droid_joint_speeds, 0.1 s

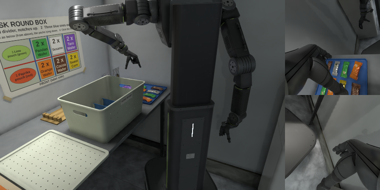R joints -42 6 5 50 -23 18 26, -39 -270 572, -21 0 -98, 98 0 -21, 81, tips 13 -10 103, 18 89 104, 3 90 105, -11 90 102, -24 88 86. L joints 54 90 -89 130 104 -39 -63, 284 249 970, -2 -3 -100, -11 99 -3, 59, tips 12 11 103, 13 -85 105, 5 -37 62, -8 -34 56, -18 -33 50. Torso joints 841. Base. Camera -949 341 1317, 91 -11 -41, -13 -99 -3

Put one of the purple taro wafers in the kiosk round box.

[-0.01, 0.00, -0.01, 0.02, 0.00, -0.02, 0.01, 0.00, 0.000, 0.000, 0.000, 0.000, 0.000, 0.000, 0.000, 0.000, 0.000, 0.000, 0.000, 0.000, 0.000, 0.000, 0.000, 0.00, -0.01, 0.00, -0.03, 0.02, -0.01, -0.02, 0.26, 0.000, 0.000, 0.000, 0.000, 0.000, 0.000, 0.000, 0.000, 0.000, 0.000, 0.000, 0.000, 0.000, 0.000, 0.000, 0.000, 0.007, -0.053, -0.30]
